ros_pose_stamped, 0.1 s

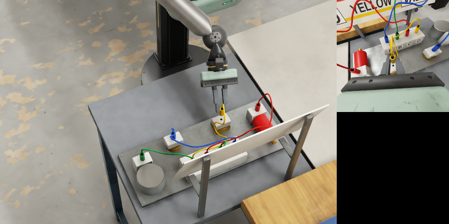R 672 -186 111, 75 -22 -63, -28 -96 0, 14. Camera 1526 -732 1566, -52 22 -83, 40 92 0
pose: {position: {x: 0.6723, y: -0.1862, z: 0.1107}, orientation: {x: 0.894, y: -0.126, z: 0.426, w: 0.061}}
gripper: {position: 0.0136}

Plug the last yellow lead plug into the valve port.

pose: {position: {x: 0.6722, y: -0.1865, z: 0.1105}, orientation: {x: 0.894, y: -0.127, z: 0.426, w: 0.061}}
gripper: {position: 0.0000}
